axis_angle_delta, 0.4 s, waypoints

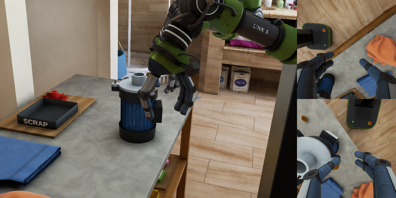R 383 -214 223, 0 0 -100, -17 98 0, 34, tips 0 -23 144, 12 28 146, -12 28 147. L 556 48 280, 0 0 -100, 100 -2 0, 63, tips 0 41 145, 12 -40 147, -12 -40 147. Base. Camera 961 603 588, -50 -78 -38, -85 53 4

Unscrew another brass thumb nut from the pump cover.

right position: 2.3 -3.2 -0.6; rotation: 0.05 -0.09 -1.00 2.2; gripper: 4.5; thumb: 0.0 -1.0 0.1; index: 0.0 0.0 0.0; middle: 0.0 0.0 0.0
left position: 0.0 -0.1 0.0; rotation: 0.71 0.70 -0.04 0.1; gripper: 6.4; thumb: 0.0 0.0 0.0; index: 0.0 0.0 0.0; middle: 0.0 0.0 0.0
base: 0.0 0.0 0.0
